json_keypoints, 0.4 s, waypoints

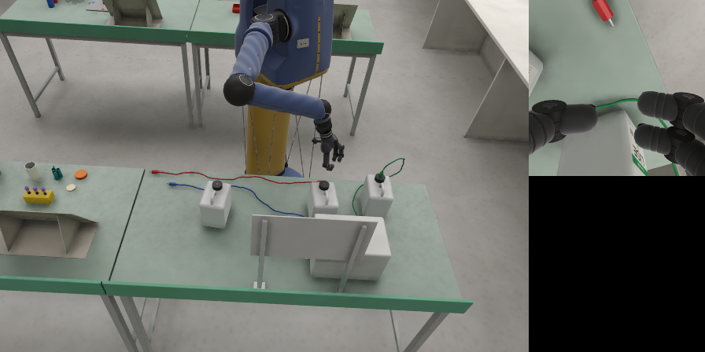R 626 -175 159, 32 22 -92, -38 92 9, 31, tips 0 -27 158, 15 26 160, -15 26 160. Base. Camera 1556 -1356 1577, -54 43 -73, 58 81 5
{"arm": {"points": [588.5, -201.5, 269.5, 636.1, -197.8, 156.6, 616.8, -151.3, 161.3], "thumb": [0.0, -27.1, 158.3], "index": [15.2, 25.9, 160.1], "middle": [-15.2, 26.0, 159.8]}, "base": [0.0, 0.0, 0.000]}

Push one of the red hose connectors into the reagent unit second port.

{"arm": {"points": [588.0, -201.4, 248.0, 623.2, -202.4, 130.5, 581.4, -173.4, 128.7], "thumb": [0.0, -27.7, 158.4], "index": [15.2, 26.2, 160.3], "middle": [-15.2, 26.1, 159.8]}, "base": [0.0, 0.1, 0.000]}
